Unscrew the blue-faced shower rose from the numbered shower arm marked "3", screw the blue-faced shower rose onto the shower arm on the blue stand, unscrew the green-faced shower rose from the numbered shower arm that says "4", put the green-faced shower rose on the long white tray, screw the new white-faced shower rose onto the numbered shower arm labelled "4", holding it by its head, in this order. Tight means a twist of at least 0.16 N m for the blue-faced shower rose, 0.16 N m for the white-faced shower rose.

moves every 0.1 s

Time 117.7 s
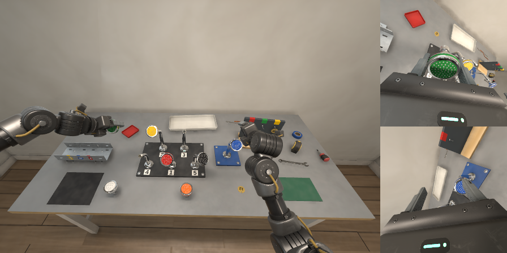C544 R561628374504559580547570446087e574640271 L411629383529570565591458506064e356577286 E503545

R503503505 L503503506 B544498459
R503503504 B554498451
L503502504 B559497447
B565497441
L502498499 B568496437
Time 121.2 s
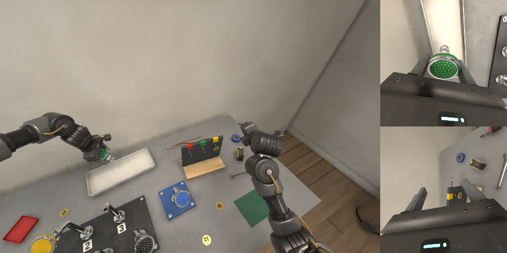C544 R561629374504560580547570446087e574639270 L393665364510597521513520403064e363576297 E503545

L483530483490545514500
L484529483490543511500
L484527484490539508500
L487521487492528505500
L491515491495517503500
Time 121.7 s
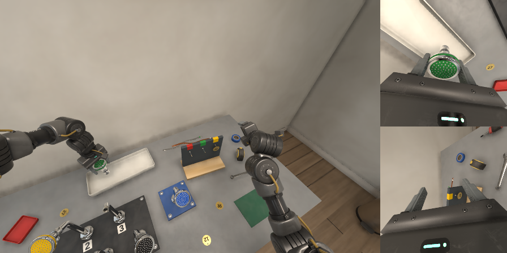C544 R561629373504560580547570446087e574639269 L385679356501600501447501415064e371578304 E503545

L495508495498508502500
hold
hold
hold
hold
L502507499504500505500
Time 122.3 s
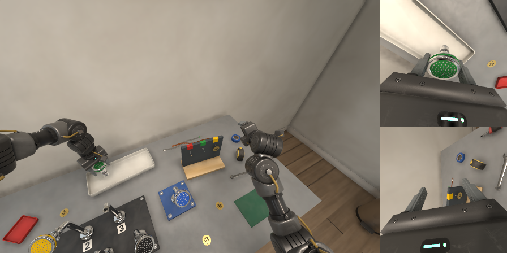C544 R561629374504560580547570446087e574639270 L384681356500600500443500418064e372579305 E503545

L503515498507500510500
L504522497509500513500
L503522498508500511500
L503522499505500507500
L502521499
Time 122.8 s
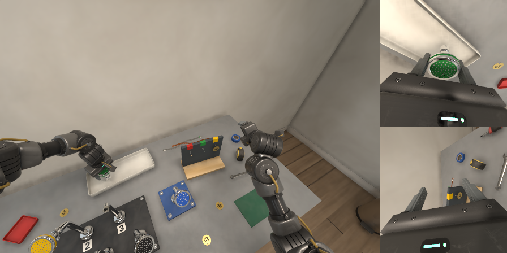C544 R561629374504560580547570446087e574639270 L385691355484598511443500418064e373585304 E503545

L501518500
L500514500
L500509500
L501507499
hold
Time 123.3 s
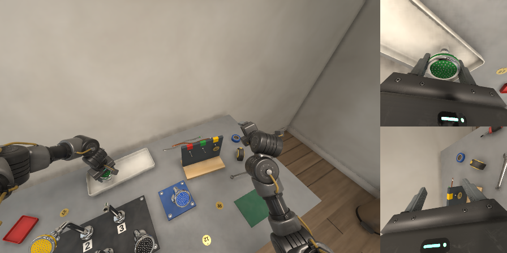C544 R561629374504560580547570446087e574639270 L385697355484598511443500418064e376589304 E503545

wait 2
L499500500
L499502500
L500503500
L500499500
hold
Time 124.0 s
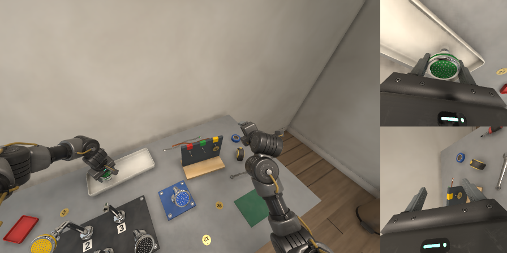C544 R561629374504560580547570446087e574639270 L385697355483598511443500418064e376589305 E503545

hold
hold
hold
hold
L500500500500500500523
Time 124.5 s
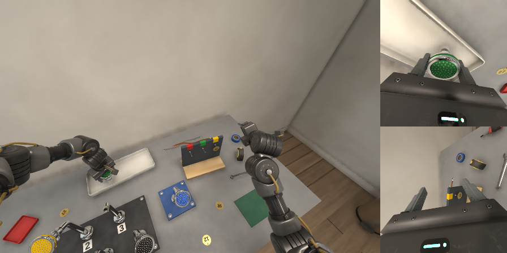C544 R561629374504560580547570446087e574639270 L385697355484598511443500418064e376589304 E503545

hold
hold
hold
L502493499
L504482498
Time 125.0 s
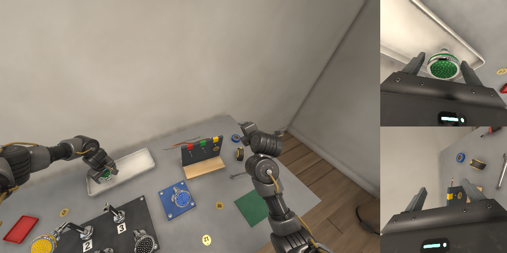C544 R561629374504560580547570446087e574639270 L385696355484598511443499418087e376589304 E503545

L501468497
L495458496
L484456497
L473461499
L467468501
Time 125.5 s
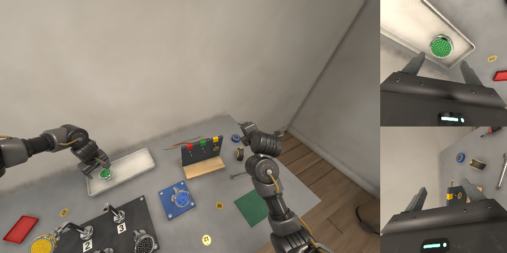C544 R561629374504560580547570446087e574639270 L381678354483598511443500418087e367578301 E503545

L468474502
L472479502
L477483501
L484488500
L491493500
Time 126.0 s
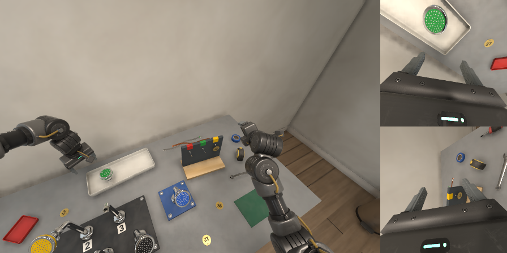C544 R561629374504560580547570446087e574639270 L368669354484598511443500418087e361572296 E503545

hold
hold
hold
B500500500
B496500502
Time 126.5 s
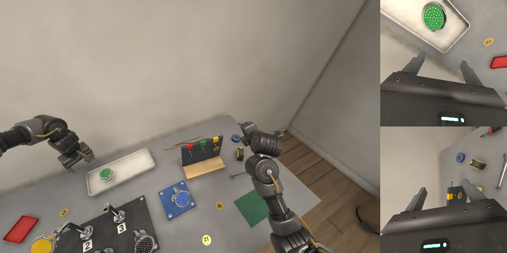C544 R561629373504560580547570446087e574639269 L367668354484598511443500418087e361572296 E503545

B488500506
B478500508
B468500507
B460500507
B452500511
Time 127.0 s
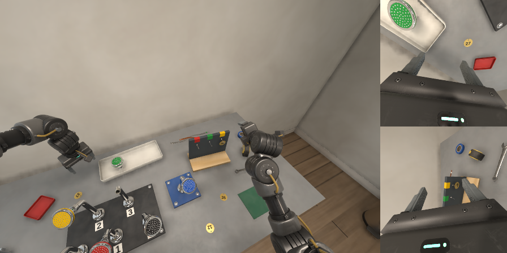C544 R561629373504560580547570446087e574639269 L368668354484598511443499418087e361572296 E503545

B446500515
B440500518
B436500522
L499499498 B432500526
R499499498 B429500528
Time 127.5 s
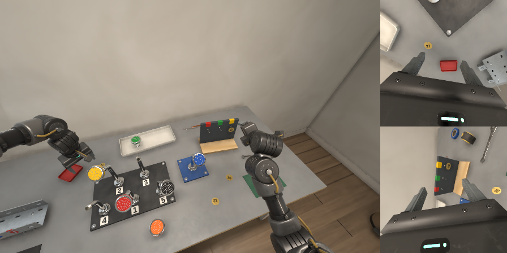C544 R561629373504560580547570446087e575639272 L367668354484598511443499418087e362572301 E503545

R500499499 L500499498 B428500530
B427500532
B429500532
B431500532
B435500532
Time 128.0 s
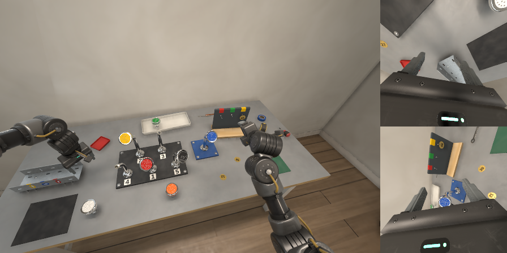C544 R561629374504560580547570446087e575639273 L367668354484598511443500418087e362572301 E503545

B440500530
B446500527
B454500523
B461500520
B469500516
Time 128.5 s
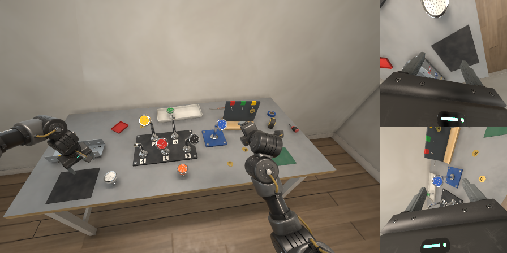C544 R561628374504559580547570446087e575639272 L367668354484598511443500418087e361572299 E503545

R501501501 L501500502 B479500511
B487501506
hold
hold
L501501502
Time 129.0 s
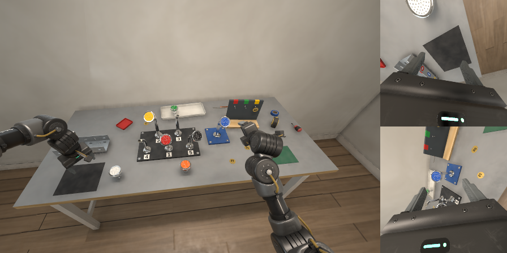C544 R561629373504560580547570446087e574639269 L367668354484598511443500418087e361572296 E503545

hold
hold
hold
hold
hold
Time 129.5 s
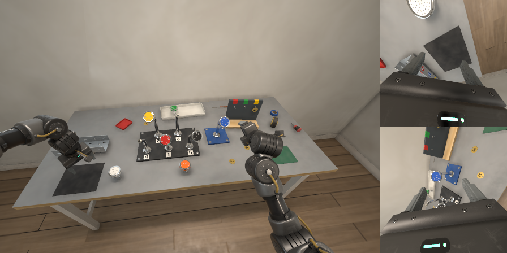C544 R561629374504560580547570446087e574639270 L368668354484598511443500418087e361572296 E503545

hold
hold
hold
L514499501497512500500 B500500500
L529499503494526499500
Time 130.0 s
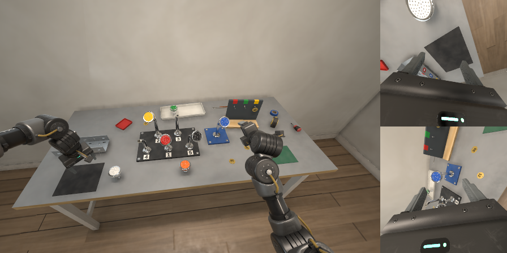C544 R561629374504560580547570446087e574639270 L369668354484598511440499420087e361572297 E503545

L544500505491541498500
L547501504490548497500
L549504504490550496500
L545508504492549496500
L536515503494544495500
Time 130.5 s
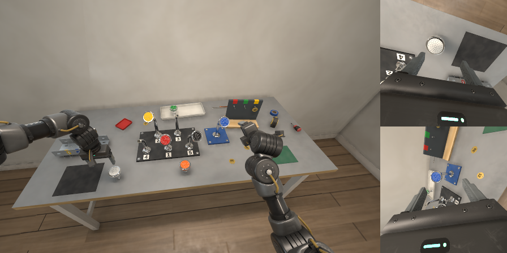C544 R561629373504560580547570446087e574639270 L390670356494600504402495483087e370572306 E503545

L523519501495537496500
L512520500497526497500
L505516500499516498500
L500510499499507499500
L500504500500503499500
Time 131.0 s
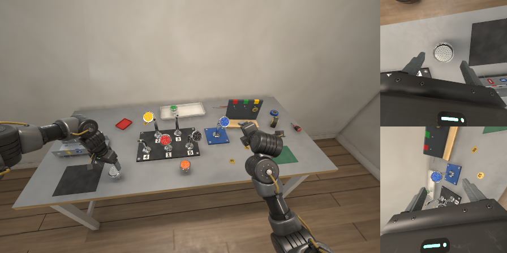C544 R561629373504560580547570446087e574639270 L396678357500600500403500524087e376575310 E503545

hold
hold
hold
L501510500
L501520501
L501529501
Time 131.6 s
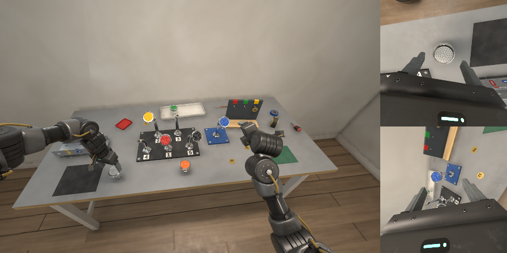C544 R561629374504560580547570446087e574639270 L396680357500600500403500524087e377578310 E503545

L500529502
L501528501
L500525500
L500521500
L499518499
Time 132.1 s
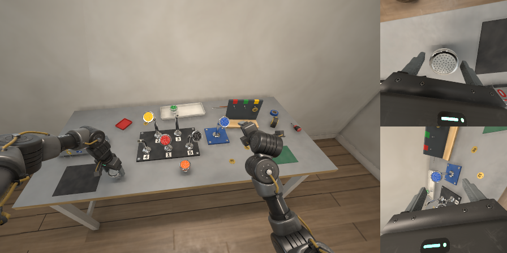C544 R561629373504560580547570446087e574639270 L397693357500600500403500524087e383586311 E503545

L500513500
L500510500
hold
L501502500
L500500500
